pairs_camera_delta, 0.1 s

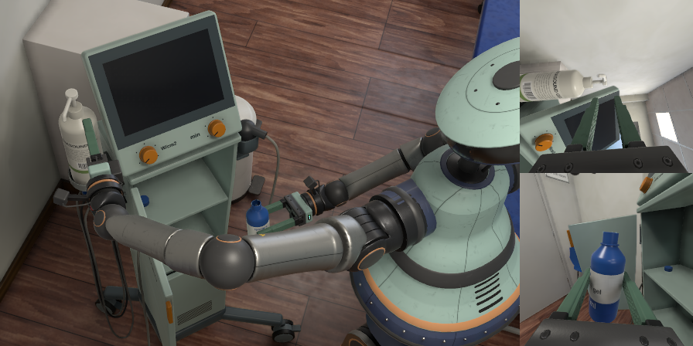R -9 130 1796, -90 34 -27, -43 -58 69, 53. L -346 -85 1465, -32 -77 55, 5 -59 -81, 29. Camera 2414, 5 -60 -80

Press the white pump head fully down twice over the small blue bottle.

R: position x=+0 y=+0 z=-1 rotation rx=+0.0 ry=-0.1 rz=+0.0 grip=-6
